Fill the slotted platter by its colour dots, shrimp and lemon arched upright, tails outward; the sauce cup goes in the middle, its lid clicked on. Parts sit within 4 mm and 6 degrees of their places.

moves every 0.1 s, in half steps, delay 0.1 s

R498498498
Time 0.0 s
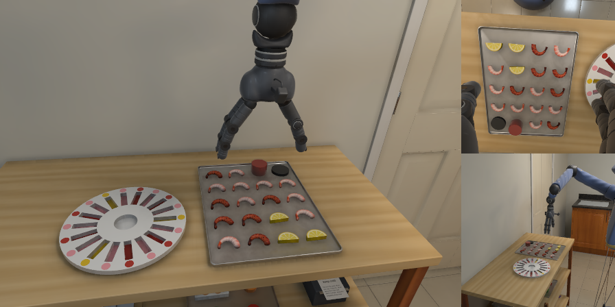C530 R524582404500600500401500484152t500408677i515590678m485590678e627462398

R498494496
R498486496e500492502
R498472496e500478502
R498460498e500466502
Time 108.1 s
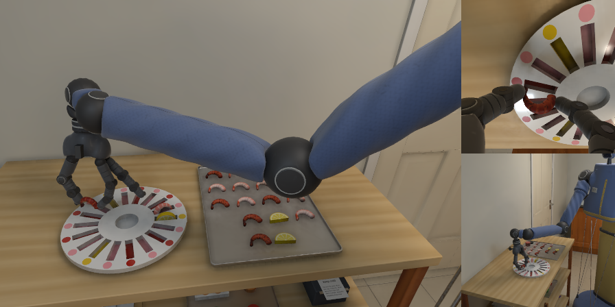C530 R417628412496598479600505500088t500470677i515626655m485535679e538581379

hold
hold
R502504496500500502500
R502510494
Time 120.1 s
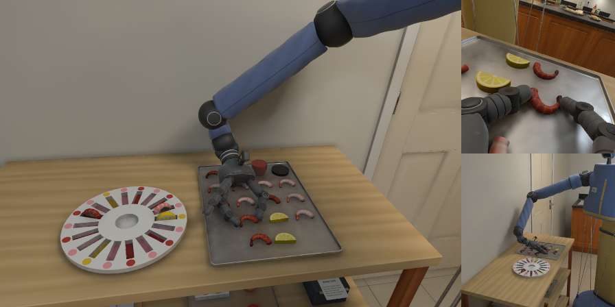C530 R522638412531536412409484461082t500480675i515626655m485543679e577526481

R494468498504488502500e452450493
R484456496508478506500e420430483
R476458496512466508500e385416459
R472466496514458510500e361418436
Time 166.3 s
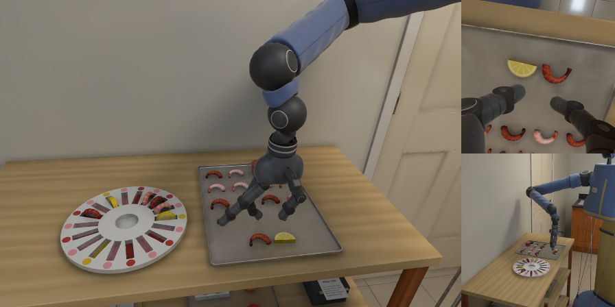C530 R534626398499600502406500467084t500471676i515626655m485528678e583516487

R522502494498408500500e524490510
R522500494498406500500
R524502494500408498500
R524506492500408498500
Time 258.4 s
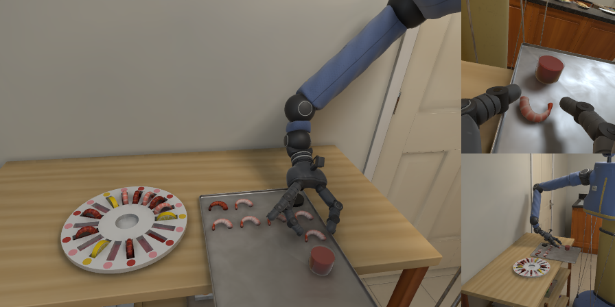C530 R562633398508542410403484484096t500465675i515624657m485542678e632514496

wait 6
Rt500499501
hold
Rt500499500
hold
hold
R502500498500506502500
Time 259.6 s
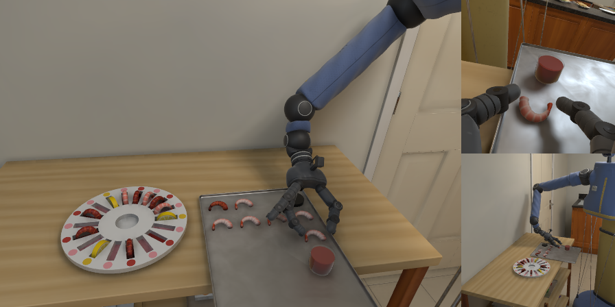C530 R562633398509542410403484483094t500464676i515624657m485537678e631514496

R500504500500512502500
R502506502
R502508500
R500510498
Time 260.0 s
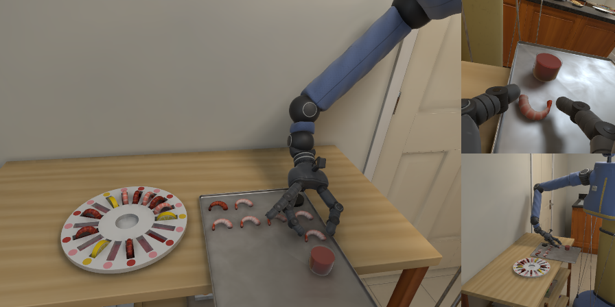C530 R562635398504542409402483488094t500464675i515624657m485537678e635515496

R498510496
R496506496
R494502496
R492502498
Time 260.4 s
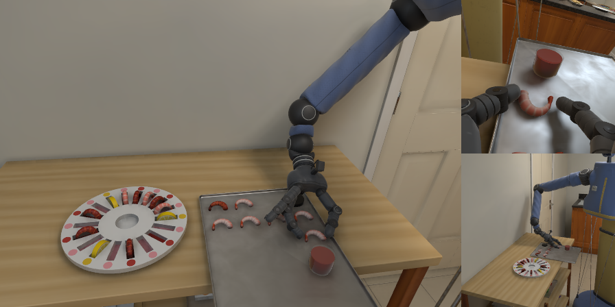C530 R561637398503542409402483489094t500464675i515624657m485537678e633516496

R492504498t500501500
R494502496
R496500496
Rt500501500
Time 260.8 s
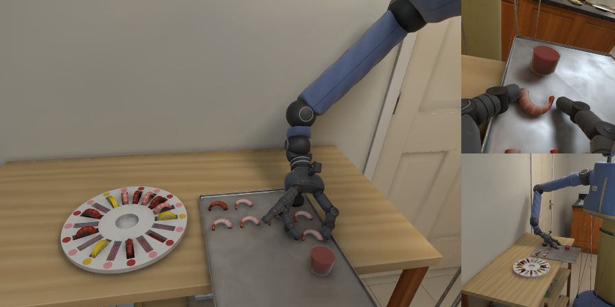C530 R559638398504542409402483489094t500465675i515624657m485537678e632517496

hold
Rt500502499
Rt500501499
Rt500506500m500495500
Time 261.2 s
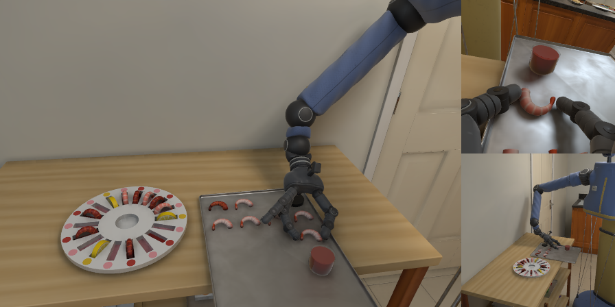C530 R559638398503542409402483489093t500466675i515624657m485537678e632517496

Rt500504501
Rt500504501m500494499
Rt500504501m500493499
Rt500505501
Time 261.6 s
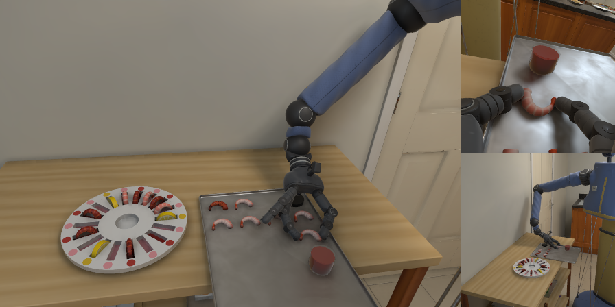C530 R559638398503542409402483489089t500469676i515624657m485536679e632517496

Rt500505500m500493499
hold
hold
hold
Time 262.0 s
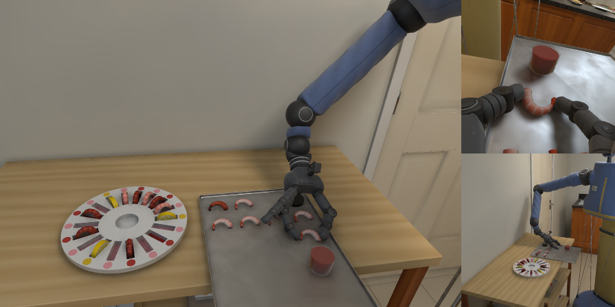C530 R559638398503542409402483489087t500470677i515624657m485535679e632517496

hold
R502496498
R500488498502502498500
R490472498504502500500
R474458498508502500500
R446452501516506500500
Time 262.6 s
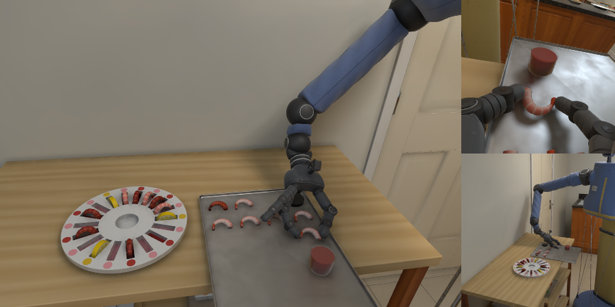C530 R558634398502544410402484489087t500470677i515624657m485535679e634514496

R418452503524508500500e482468508
R400456505530510500500e464468508
R390464505534512500500
R388474505534512498500
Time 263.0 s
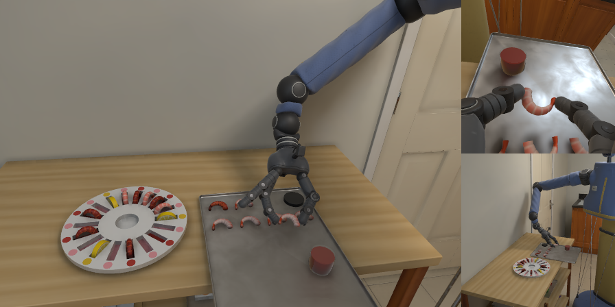C530 R542626400498557418401485492087t500470677i515624657m485535679e629510498

R386480505534512498500
R384486503536514498500e410488491
R384490503536514496500e398484487
R384490503536512496500e386486479
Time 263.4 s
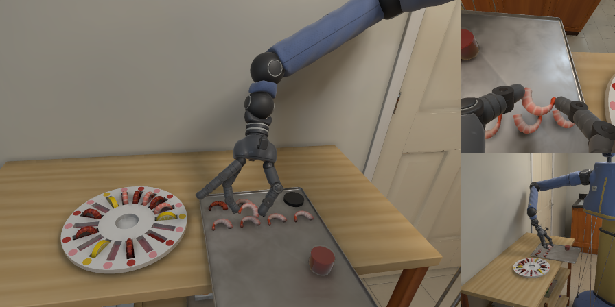C530 R517623402492576435401488498087t500470677i515624657m485535679e613508497

R384492505536512494500e380488470
R384492505536514494500e372484462
R384494503536514494500e365480452
R386494503536512492500e359478440
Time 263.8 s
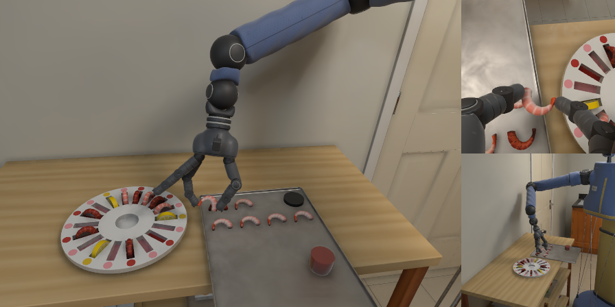C530 R488622405491591460400493507087t500470677i515624657m485535679e580503488

R384494503536512490500e353476428
R386494503536512490500e359484418
R392496503534512490500e369494410
R400498503532512490500
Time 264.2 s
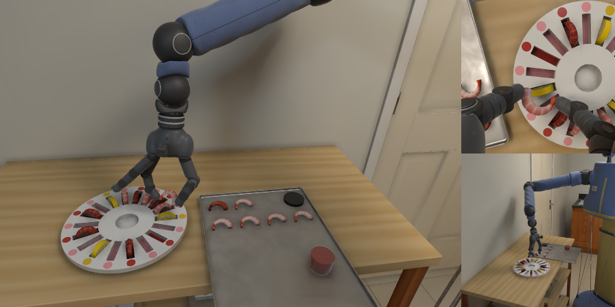C530 R466621407494598481401497513087t500470677i515624657m485535679e557500476

R402500503530510490500
R406506503530510490500
R414512503528510490500
R418516501526508490500
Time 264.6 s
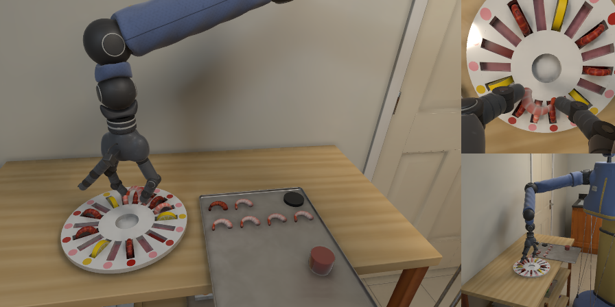C530 R444622409502600502402501521087t500470677i515624657m485535679e531498455

R424516503524508490500e410508367
R432518501522508492500e420512365
R436518501520506492500
R454518501516504494500
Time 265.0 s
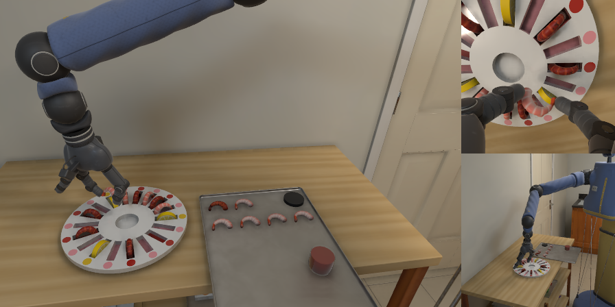C530 R426626410511597520404505529087t500470677i515624657m485535679e509500421

R472514500510502496500e463520406
R488508500
R496500500504500502500
hold
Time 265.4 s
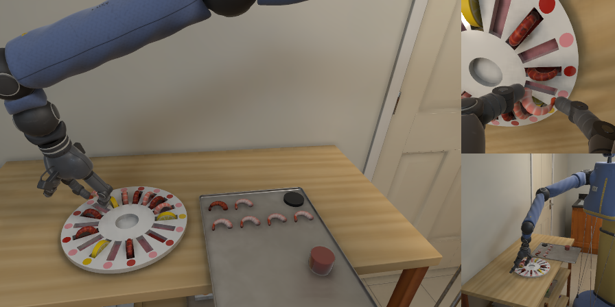C530 R419628411514596525405506531087t500470677i515624657m485535679e504502411

hold
hold
hold
hold
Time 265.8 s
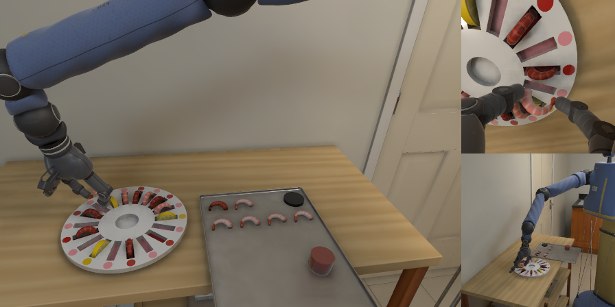C530 R419628411514596526405505531087t500470677i515624657m485535679e504502411

R504496496
hold
hold
R504498498
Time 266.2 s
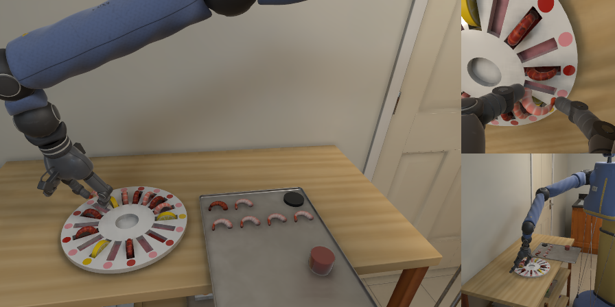C530 R420628411513596526405505531087t500470677i515624657m485535679e505502411

hold
R502500498500500498500
R502506502498500494500
R502514506496502490500e485524432
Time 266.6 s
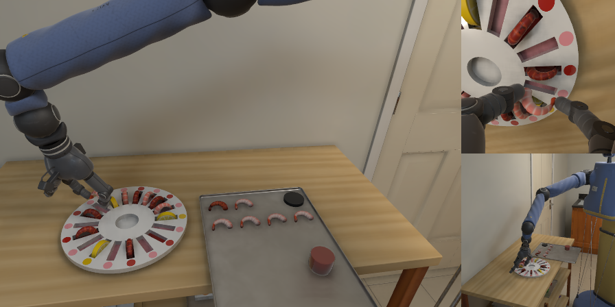C530 R420629411515596525405507531087t500470677i515624657m485535679e504503408

R502518508496502490500e481532416
R500512506498502492500e487534418
R504506502e493528444
R506502500500500500500
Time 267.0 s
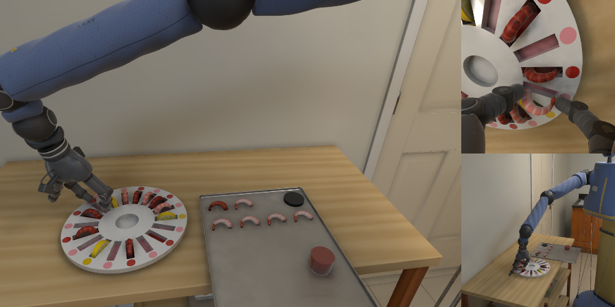C530 R420633413521595522406514532087t500470677i515624657m485535679e501506398

R506498500
hold
hold
hold
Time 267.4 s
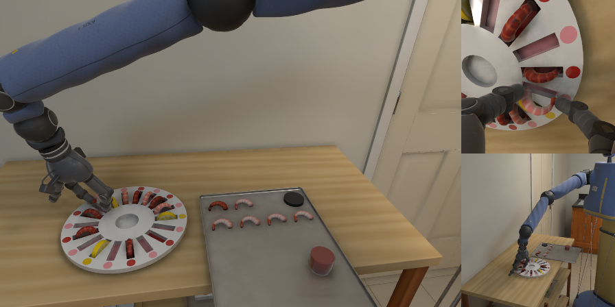C530 R420633413521595522406513532087t500470677i515624657m485535679e501507398

hold
hold
R508496498
hold
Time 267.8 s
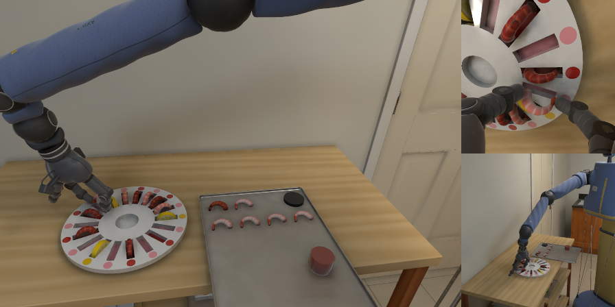C530 R420633413521595522406513532087t500470677i515624657m485535679e501507398

hold
hold
Rt500494500m500503499
Rt500495500
Rt500496499
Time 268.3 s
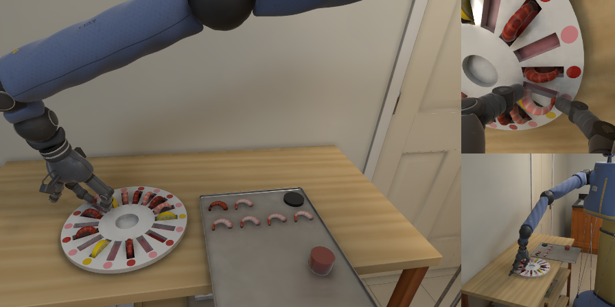C530 R420633413521595522406513532089t500469677i515624657m485535679e502507399

Rt500495500
Rt500496499m500499500
Rt500498499m500499500
Rt500501499
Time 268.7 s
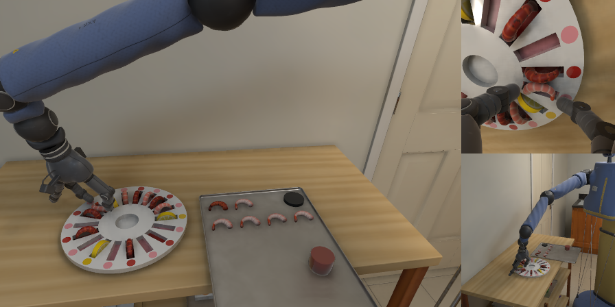C530 R420633413521595522406513532096t500463677i515624657m485537678e502507399

Rt500502499
hold
Rt500502499
Rt500501500
hold
R506494496
R506490496
R508488498
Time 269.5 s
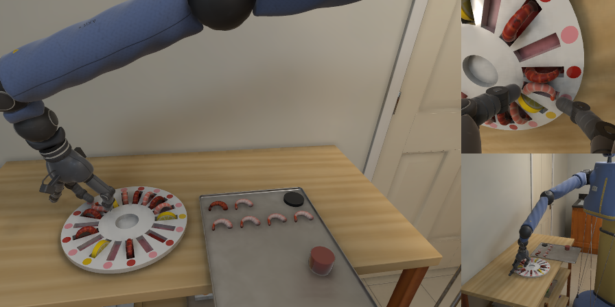C530 R420633413521595522406513532094t500465676i515624657m485537678e502506399

R518488496494500504500
R528486494490500510500e527468596
R538488496486502514500e542456621
R546494491482502516500e550470621
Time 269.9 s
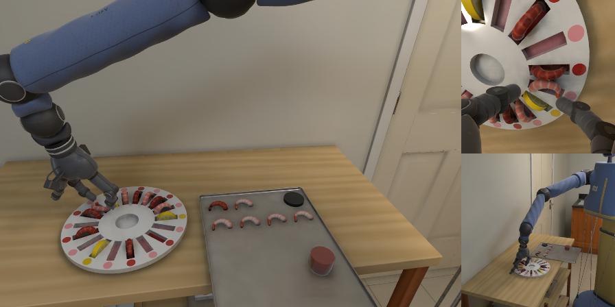C530 R424631412516597518406510531094t500465676i515624657m485537678e507498419

R548494491482502518500
R544496489482502518500
R532496490486502512500
R520498492490502508500
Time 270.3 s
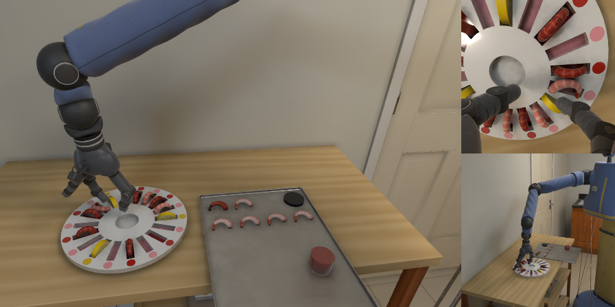C530 R433631411504600507405502532094t500465676i515624657m485537678e520496442

R508500492494500504500
hold
hold
hold
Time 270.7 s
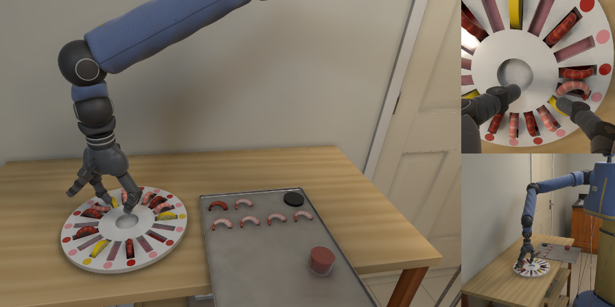C530 R434631410502600503405501532094t500465676i515624657m485537678e522496445

hold
hold
R500498498
hold
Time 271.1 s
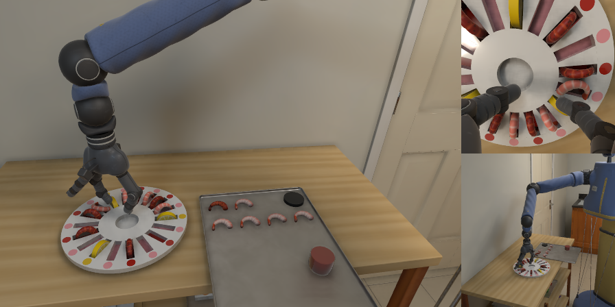C530 R434631410502600503405501532094t500465676i515624657m485537678e522496445

R500498498
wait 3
R500500496
R500502494
R500504494
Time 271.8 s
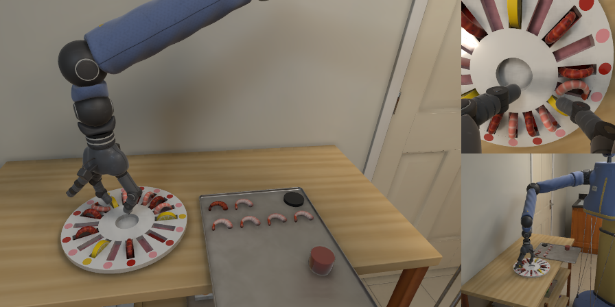C530 R434631410502600503405501532094t500465676i515624657m485537678e522496444

R500502496
R500502498
R502502498
R502502498
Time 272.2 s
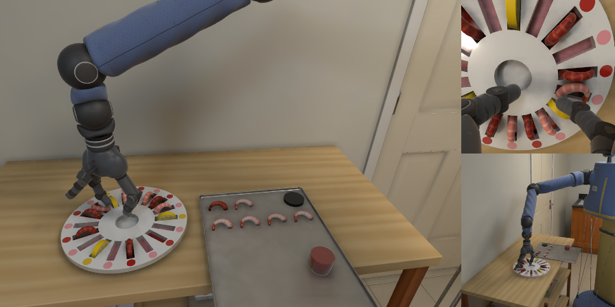C530 R434632410502600503405501532094t500465676i515624657m485537678e522497444

R500502498
hold
R502500496
R502500496m500500501
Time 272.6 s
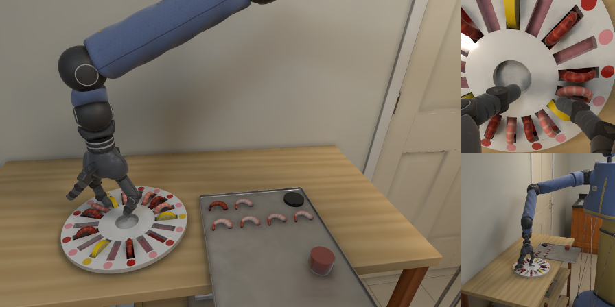C530 R434633410502600503405501532094t500465676i515624657m485536678e522498444

hold
R500500498
hold
Rm500501500
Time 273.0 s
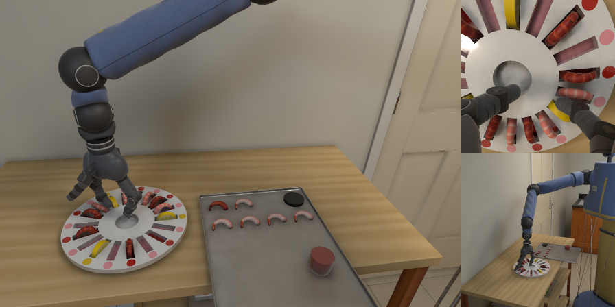C530 R434634410502600503405501532093t500465676i515624657m485536679e522498443

hold
Rm500502499
R502496498m500503499
Rm500502499
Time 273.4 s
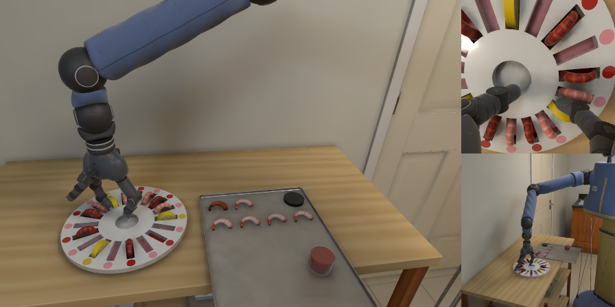C530 R434634410502600503405501532094t500464676i515624657m485536678e522498443

R502494500m500500499
R504492502m500499501
R504488502m500499501
R504486502
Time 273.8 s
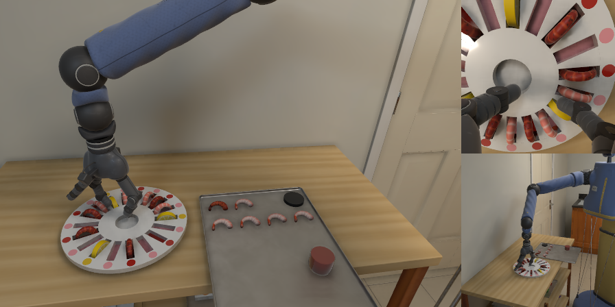C530 R434633410502600503405501532094t500464676i515624657m485538678e522498444

R504482500m500499500
R504476502
R504474500e498486500
R504476500
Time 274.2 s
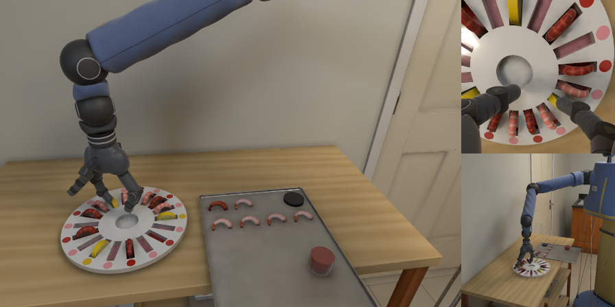C530 R435629411502600503405500532094t500464676i515624657m485537678e523495446

R502484498
hold
hold
R506484498498498500500
